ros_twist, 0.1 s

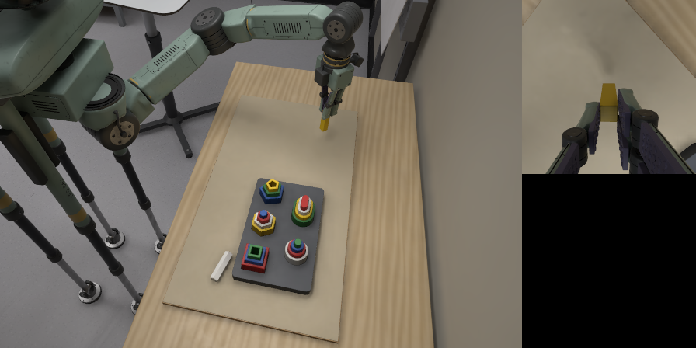R 768 164 134, 0 -1 -100, 66 -75 1, 15. Base. Camera 724 -617 820, -10 61 -79, 98 17 0

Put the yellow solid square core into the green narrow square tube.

twist: {linear: {x: -0.027, y: -0.098, z: 0.143}, angular: {x: 0.03, y: 0.00, z: -0.13}}
gripper: {position: 0.008}
cmd_vel: {linear: {x: 0.000, y: 0.000}, angular: {z: 0.00}}
